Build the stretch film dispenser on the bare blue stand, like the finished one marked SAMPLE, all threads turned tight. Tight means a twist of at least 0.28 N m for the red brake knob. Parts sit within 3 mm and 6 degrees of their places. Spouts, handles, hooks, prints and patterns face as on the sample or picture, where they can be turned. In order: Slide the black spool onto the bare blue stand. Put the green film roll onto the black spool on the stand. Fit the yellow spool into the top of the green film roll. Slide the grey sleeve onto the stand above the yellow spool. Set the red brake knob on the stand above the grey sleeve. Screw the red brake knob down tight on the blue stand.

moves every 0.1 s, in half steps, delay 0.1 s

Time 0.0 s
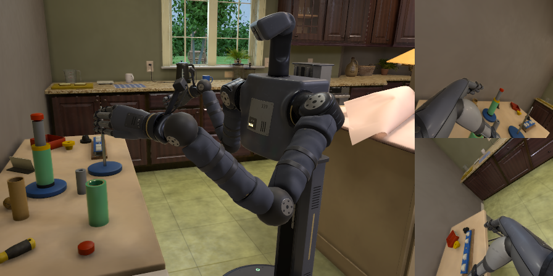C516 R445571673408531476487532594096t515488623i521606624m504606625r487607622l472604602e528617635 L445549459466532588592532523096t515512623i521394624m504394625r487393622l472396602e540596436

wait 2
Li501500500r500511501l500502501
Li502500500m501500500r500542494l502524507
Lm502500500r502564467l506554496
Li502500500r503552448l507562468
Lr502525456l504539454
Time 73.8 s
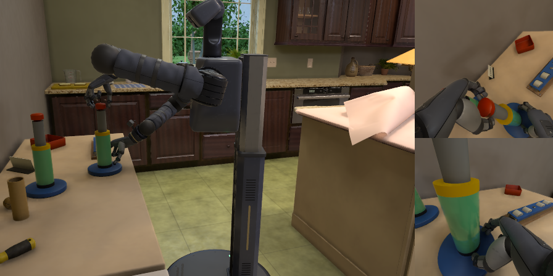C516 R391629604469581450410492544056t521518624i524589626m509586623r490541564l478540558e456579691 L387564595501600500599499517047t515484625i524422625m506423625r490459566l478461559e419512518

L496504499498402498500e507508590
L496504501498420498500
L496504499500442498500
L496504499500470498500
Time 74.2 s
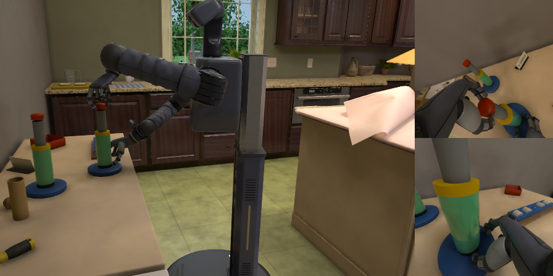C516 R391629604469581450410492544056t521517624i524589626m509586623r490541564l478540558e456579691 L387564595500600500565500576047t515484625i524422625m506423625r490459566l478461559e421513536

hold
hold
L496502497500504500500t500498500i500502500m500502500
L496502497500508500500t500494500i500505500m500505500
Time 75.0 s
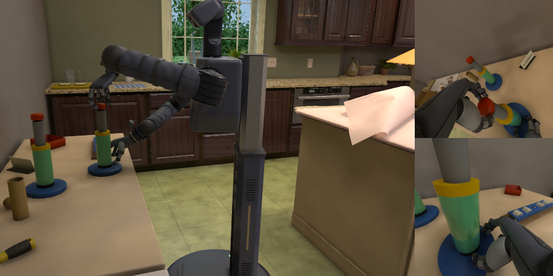C516 R391629604469581450410492544056t521518624i524589626m509586623r490541564l478540558e456579691 L387564595500600500566500575038t515480625i524426626m506427625r490459566l478461559e420514536

L496502499500600498500t503466488i498517496m500516494r500500497
L494502499500602500500t503462485i498519495m500518493l501500497
L494502499500602500500t503464487r500500497e500510407
L494502499500602500500t502472492i498514497m500514496r500500497l501500498
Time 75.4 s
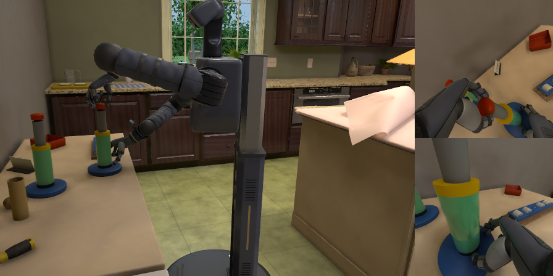C516 R391629604469581450410492544055t521518624i524589626m509586623r490541564l478540558e456579691 L387564595500600499599500517034t516478624i524429625m506428625r490459563l479461557e419513519

L494502499500602498500t502471491l500500498
L494502499500602498500t502472492i498513497m500513496r500500497l500500498e504538432
L494502501500598498500t501477493i498511497m500511496l500500498
L494504501502594498500t500483496i498508498m500508497r500499497l500499498
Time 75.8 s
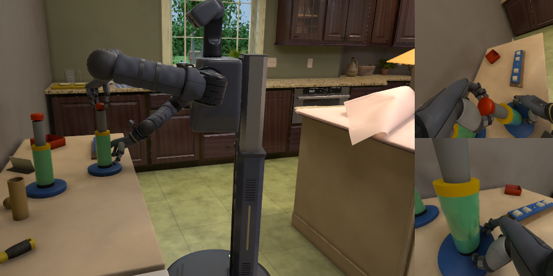C516 R391629604469581450410492544056t521517624i524589626m509586623r490541564l478540558e456579691 L387564595500600499584499445034t516478624i524429625m506428625r490460560l479461554e420518502

L494504501502592498500t500487497i499506499m500506498l500499498
L494502499500594500500t500485497m500507498
L494502501500596500500t501480495i499509498m500509497r499499498l500499499
L494504501500600500500t501475493i498512497m500511496l500499499
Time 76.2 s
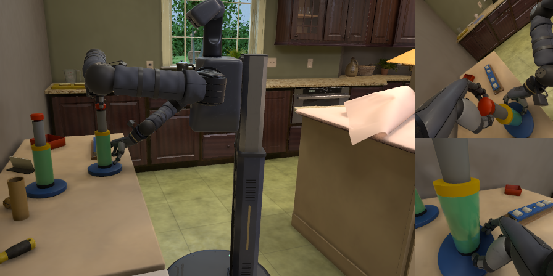C516 R391629604469581450410492544056t521518624i524589626m509586623r490541564l478540558e456579691 L387564595500600499531499405035t516479624i524428625m506428625r490459557l479460552e419528498

L494502501500592500500t501474492m500512496r500499499
Re501510494 L496502501500574500500t500473492i498513497r500499499e490508559
L496502501500548500500t500471491m500513496
L496502501500522500500i498514497
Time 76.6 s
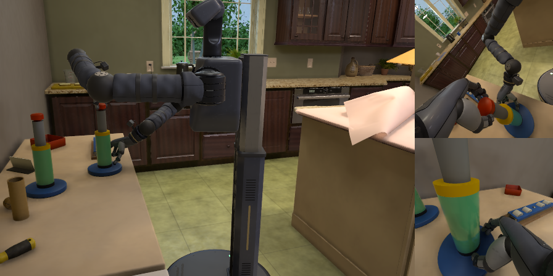C516 R391629604469581450410492544056t521517624i524589626m509586623r490541564l478540558e456579691 L387564595500600500468500405034t517478624i524429625m506429625r490458556l478459551e417534509

Li498513497r500499500
Lt500473492m500512496
Lt499476494i499511498m500510497
L496502501498498500500t499488498i499505499m500505499
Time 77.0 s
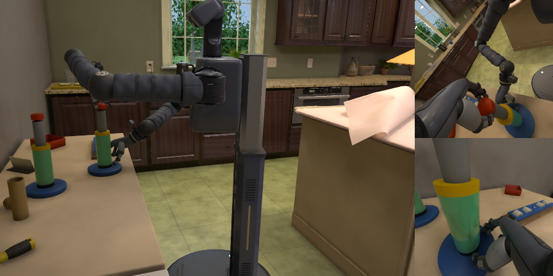C516 R391629604469581450410492544056t521518624i524589626m509586623r490541564l478540558e456579691 L387564595500600501459501409034t516478624i524429625m506429625r490457556l478459551e417534511

L496502501498492500500t501500500i500499500m500499500r500501500
L496502501498484500500t500501500i500498500m500498500
L494502501498476500500t501502500i500497500m500497500
L494504499498452500500t500503500i500496500m500496500
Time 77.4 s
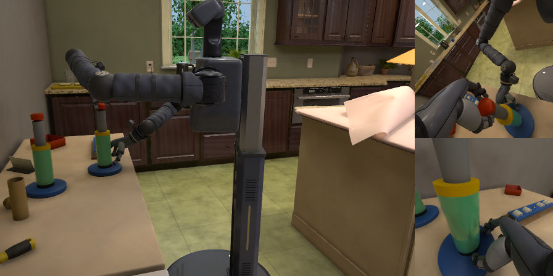C516 R391629604469581450410492544056t521517624i524589626m509586623r490541564l478540558e456579691 L387564595500600500464500407038t516481625i524427625m506427625r490458556l478459551e417534510

L496504499498422502500t500504500i500496500m500496500r500501502l500501501e513478439
L496502497500406500500r500503503l500501503
L496502499502404500500t500501500i499499500r500501506l501503504e516448454
L496502501502406500500r500501504l501501505
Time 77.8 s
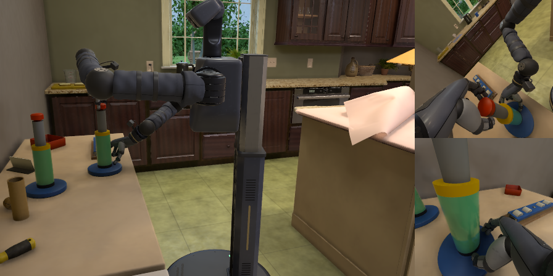C516 R391629604469581450410492544056t521517624i524589626m509586623r490541564l478540558e456579691 L387564595499600499513499401046t516484625i524423625m506423625r490459558l478459552e419530500

L496502501500408498500t499499500r500500503e506458499
L496502501502406498500r500500502l500500502e499478518
L496504501502400500500r500500502l500500502
L494502501500398500500r500500502
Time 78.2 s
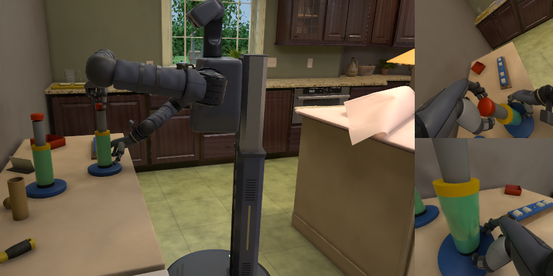C516 R391629604469581450410492544056t521517624i524589626m509586623r490541564l478540558e456579691 L387564595500600499572500431046t515484625i523423625m506423625r490460562l479461557e420521499

L494502501500396498500r500500502l500500502
L494502501500396498500r500500502e495472586
L496502499498396500500e502466596
L496502499498396500500
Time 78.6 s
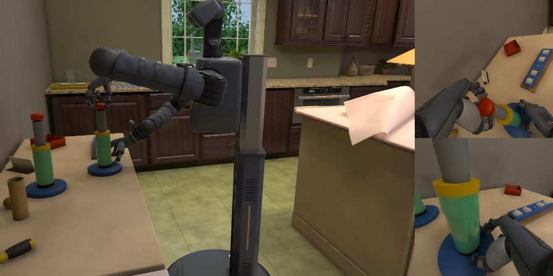C516 R391629604469581450410492544056t521517624i524589626m509586623r490541564l478540558e456579691 L387564595500600501600500498046t515484625i523423625m506423625r490460565l478461559e419515513

L496504499498396498500e508494597
L496504501500402498500
L496502499498420498500
L496504499498442498500
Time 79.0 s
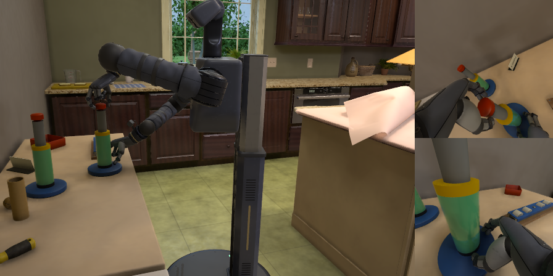C516 R391629604469581450410492544056t521517624i524589626m509586623r490541564l478540558e456579691 L387564595500600500575500566046t515484625i523423625m506423625r490460566l478461559e420513532

L496502499500470500500
L496502499500490500500
hold
hold
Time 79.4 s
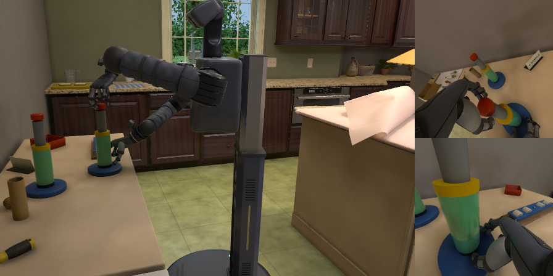C516 R391629604469581450410492544056t521517624i524589626m509586623r490541564l478540558e456579691 L387564595500600500554500584046t515484625i523423625m506423625r490460566l478461559e421515539

L494504499500506498500t500494500i500505500m500505500
L494504497500510498500
L494504497500518500500t500494500i500505500m500505500
L496502499500532500500t500494498m500503499
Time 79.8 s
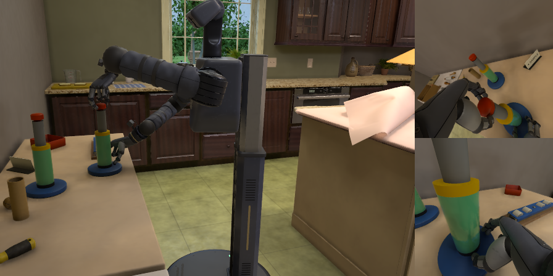C516 R391629604469581450410492544056t521517624i524589626m509586623r490541564l478540558e456579691 L387564595501600500557500582039t515481625i523427625m506426625r490460566l478461559e421515538

L494502499500562500500t501479495i499509498m500509497r500499498l501500498e495484448
L494502499500588498500t503466488i498517495m500516494r500500497
L494502497500600500500t503462485i498519494m500518493l501499497
L494502497500602500500t503461485i498519494m499519493r500500497e498498406
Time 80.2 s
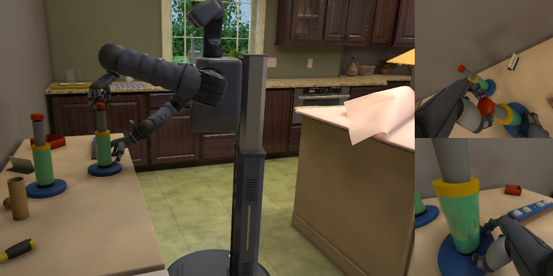C516 R391629604469581450410492544056t521517624i524589626m509586623r490541564l478540558e456579691 L387564595501600500586500552035t516478624i523429625m506428625r490459564l479461558e420513528

L494502497500602500500t503463486i498519495m499518494r500500497l501500498
L494502497500602498500t502466487i498517495m499517494l500500498
L494502497500602498500t501470491i499514497m500514496r500500497l500500498
L492502499502602498500t500476493i499512497m501511496l500500498e506534428
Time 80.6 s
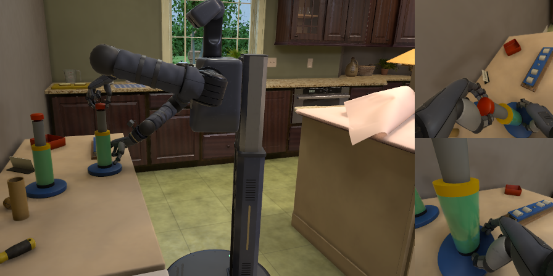C516 R391629604469581450410492544056t521517624i524589626m509586623r490541564l478540558e456579691 L387564595500600499598499480034t516477624i523429625m505428625r491460561l479460555e419515509

L492502499502600500500t499480495i499510498m501509497r500499497l500499498
L492502499502596500500t499486497i499507499m501507498l500499498
L492502499500594498500t498488497i500506499m500506498l500499498
L492502499500592498500t499486497i500507499m500507498r499499499
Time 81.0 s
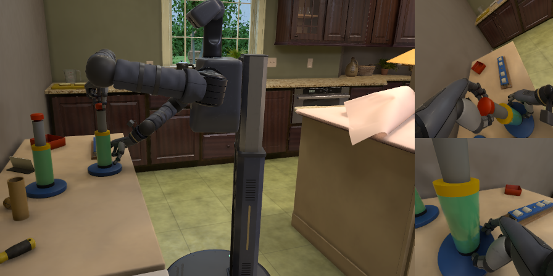C516 R391629604469581450410492544056t521517624i524589626m509586623r490541564l478540558e456579691 L387564595499600499560499420035t516478624i524428625m506428625r491459558l479459553e420523498

L494502499500596498500t499482496i499509498m499509498l500499499
L494502499500600498500t500475493i498512497m499512496r499499499
L494502501500592498500t500474493i498513497m499513496r500499499
L494502501502574498500i498514497m500514496
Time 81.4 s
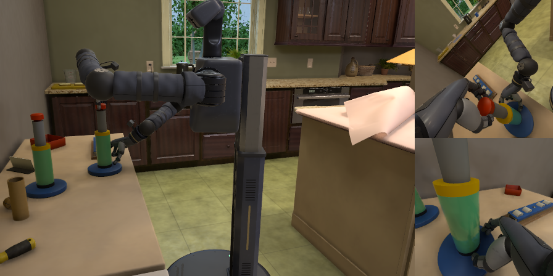C516 R391629604469581450410492544056t521517624i524589626m509586623r490541564l478540558e456579691 L387564595499600499495499400035t516478624i524428625m506428625r490458557l478458551e418533503

L494502501500548498500m500513496r500499499e495498542
hold
Lt500476493i499512497m500511496
L494502501500500498500t499478495i499510498m500510497
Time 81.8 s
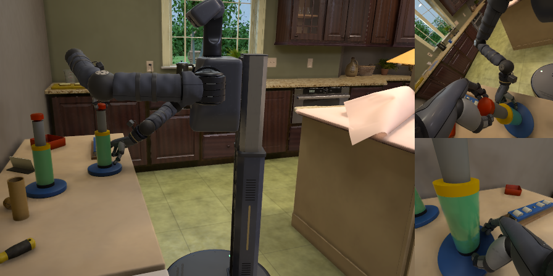C516 R391629604469581450410492544056t521517624i524589626m509586623r490541564l478540558e456579691 L387564595499600500459499409035t516478624i524429625m506428625r490457556l478458551e417534511

Lt499480495
Lt499482496i499509498m500509498
L494502501500498500500t499491498i499504499m500504499
L494502501500492500500t500499500i500499500m500500499
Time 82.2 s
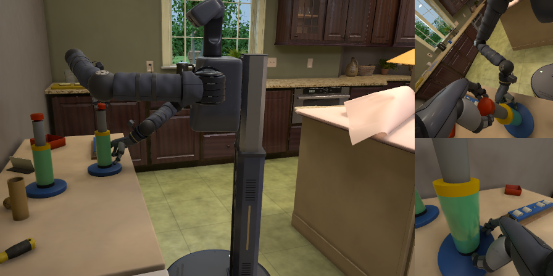C516 R391629604469581450410492544056t521517624i524589626m509586623r490541564l478540558e456579691 L387564595499600500459500409035t516479624i524429625m506428625r490457556l478458551e417534511

L494502501500484498500t500501500i500498500m500498500
L494502501500476498500t500502500i500497500m500497500
L494504499500452500500t500503500i500496500m500496500
L494504499498422500500t500504500i500495500m500496500r500501502l500501502
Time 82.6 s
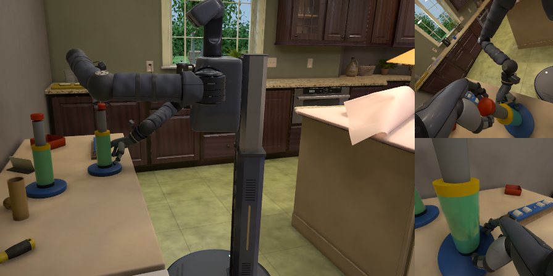C516 R391629604469581450410492544056t521517624i524589626m509586623r490541564l478540558e456579691 L387564595499600500469500405040t515481625i524427626m506426625r490457556l478458551e417534508

L496502499500406500500i500497500m500498500r500501504l501502503e514464446
L498500500502404500500t500501500r500503505l501502505
L498502500502406498500r500501506l500501503
L496502501502408498500e507458497
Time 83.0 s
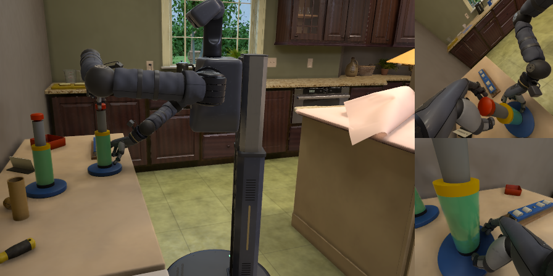C516 R391629604469581450410492544056t521517624i524589626m509586623r490541564l478540558e456579691 L387564595499600499530499405047t515484625i524423626m506423625r490459559l479460554e419527498

L494502501500406498500r500500504l500500502e498472522
L496502501500400498500
L496502501500398500500r500500502
R507534497 L494502501500396500500l500500502
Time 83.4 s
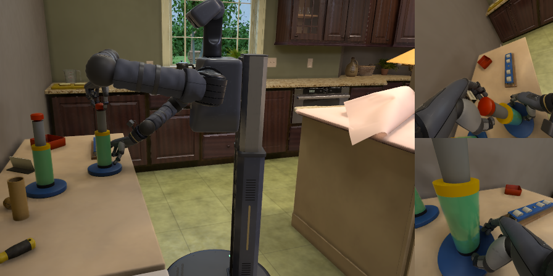C516 R391629604469581450410492544056t521517624i524589626m509586623r490541564l478540558e456579691 L387564595500600499584499445046t515484625i524423626m506423625r490460565l478460557e420520501

L494502501500396500500r500500501e495472584
L494504501500396500500e502466594
L496504501498396498500l501500501
L496502499498396498500
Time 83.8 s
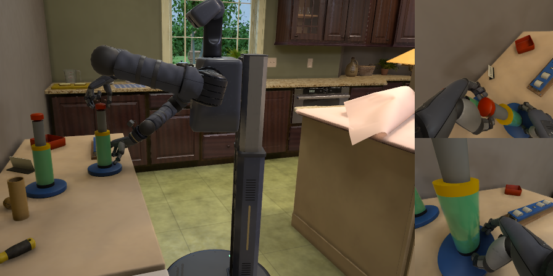C516 R391629604469581450410492544056t521517624i524589626m509586623r490541564l478540558e456579691 L387564595500600500599500517046t515484625i524423626m506423625r490460566l478461559e419514518

L496502499500402498500e507506589
L496504499500420498500
L496504499498442498500
L496504499498470498500
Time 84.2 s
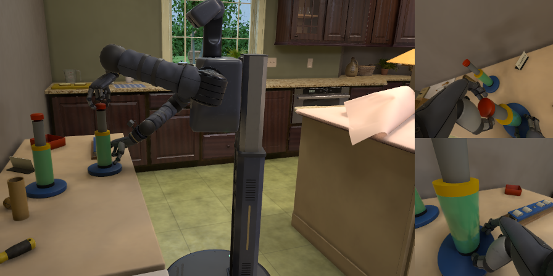C516 R391629604469581450410492544056t521517624i524589626m509586623r490541564l478540558e456579691 L387564595500600501565500576046t515484625i524423626m506423625r490460566l479461559e420514535

L496502499500490500500
hold
hold
L494504501500506498500t500495500i499505500m500505500
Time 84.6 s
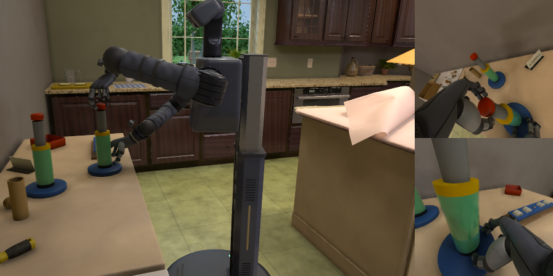C516 R391629604468581450410492544056t521517624i524589626m509586623r490541564l478540558e456579691 L387564595500600500554500584046t515484625i524423626m506423625r490460566l479461559e421515539

L494504501500510500500
L494504499500520500500t500495500i500506500m500505500
L496502499500532500500t500498500i500501500m500501500
L494502499500560498500t500485497i499507499m500506498r500500499l500500499
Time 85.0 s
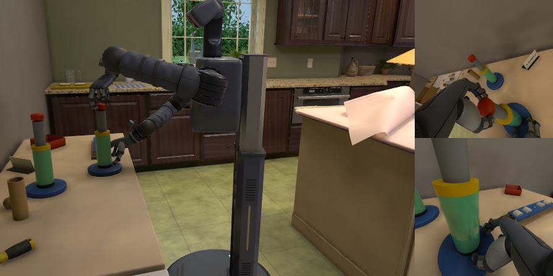C516 R391629604469581450410492544056t521517624i524589626m509586623r490541564l478540558e456579691 L387564595500600500561500580039t516481625i524427626m506427625r490460566l479461559e420515537

L494502501500586498500t502471491i498514496m499513495r500500497l500500497e495484426
L494502499500600500500t503461485i498520494m499518493
L494502499500602500500t503464487i498518495r500500497
L494502499500602500500t503464487i498519495m500518494r500500497l501499498e500510405
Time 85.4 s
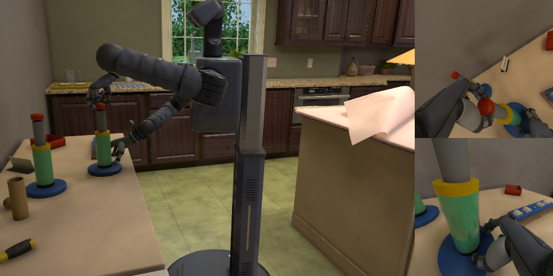C516 R391629604468581450410492544056t521517624i524589626m509586623r490541564l478540558e456579691 L387565595501600500594500535034t516478624i523428625m505428625r490460564l479460557e419513523

L494502499500602500500t502467488i498518495m500517494l501499498
L494502499500602500500t501471491i499515497m500514496r500500497l501499498
L494502499500602498500t500477493i499512497m501511496r500500497l500500498
L494502499502598498500t500481495i499510498m501509497l500500498e506538444
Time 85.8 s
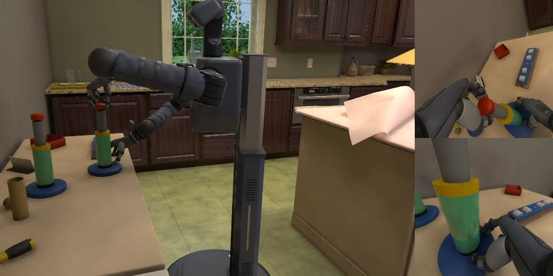C516 R391629604469581450410492544056t521517624i524589626m509586623r490541564l478540558e456579691 L387565595500600498592500462034t516478624i524428625m505429625r490460561l479460555e419517505

L492502499502596498500t499487497i499507498m501507498r500499497l500500498
L492502499500594498500t499489498i499506499m500506499l500499498
L494502501500592498500t499487497i499507498
L494502501500594498500t499482495i499510498m500509497r499499499
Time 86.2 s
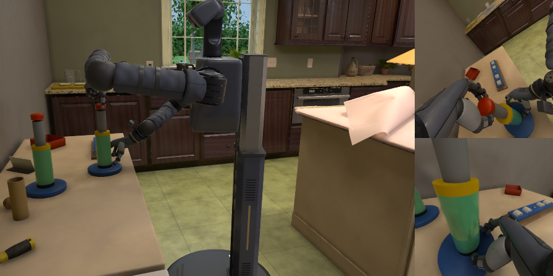C516 R391629604469581450410492544056t521517624i524589626m509586623r490541564l478540558e456579691 L387565595499600499545499411036t516479624i524428625m506428625r490459557l479459552e420525497

L492502499500600498500t500477494i498512498m500511497
L494502501500592498500t500475493i498513497m500512496r499499499
L494502501500574498500t500473492i498514497m500513496r500498499
L494502501500548498500
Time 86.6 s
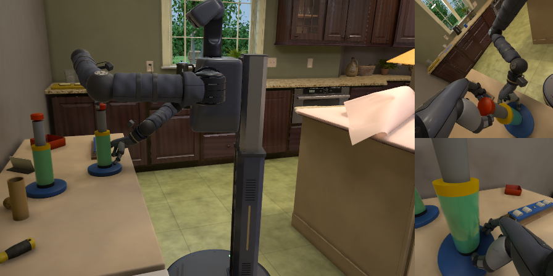C516 R391629604469581450410492544056t521517624i524589626m509586623r490541564l478540558e456579691 L387565595499600500479499402035t516478624i524429625m506429625r490458557l478459551e417534506

L494502501500522498500t500475493i498513497m500512496
Lt499476493i498512497m500511496
Lt499477494i498511497m500510497
Lt499480495i498510498m500509497
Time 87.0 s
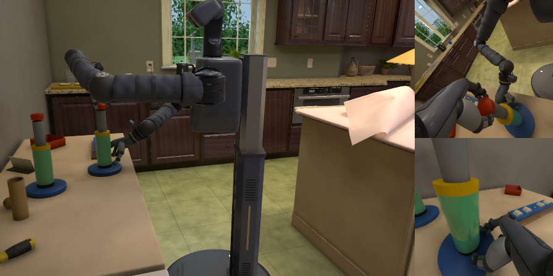C516 R391629604468581450410492544056t521517624i524589626m509586623r490541564l478540558e456579691 L387565595499600501458500409035t516478624i524429625m507429625r490457556l478459551e417535511

L494502501498496498500t499490498i499505499m500504499
L494502501498492498500t500501500i500500501m500501500e504492490
L494502501498484500500t500502500i500499500m500499500
L494502499498474500500t500502500i500497500m500497500
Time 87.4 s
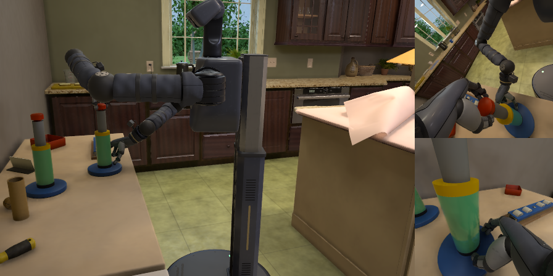C516 R391629604469581450410492544056t521517624i524589626m509586623r490541564l478540558e456579691 L387565595499600500462500408038t516480624i525427626m507428626r490457556l478459551e417535511

L494504499500450498500t500503500i500496500m500496500
L494504499500422498500t500504500i500495500m500495500r500502502l500501502
L496502499500406498500t500502500i499497500m500497500r500503504l501503503e514466444
L498500500500404500500t499501500r500502507l500502505
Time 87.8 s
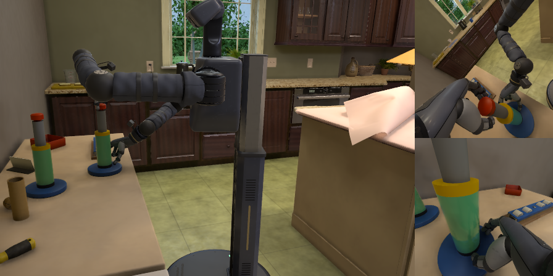C516 R391629604469581450410492544056t521517624i524589626m509586623r490541564l478540558e456579691 L386565595499600499504499400046t516484625i525423626m507423626r490458557l478459552e418533503

L498502502502406500500
L495504503502408498500r500500504l500500502
L496502501500406498500r500500502l501500502e498472522
L496502501500402498500r500500502
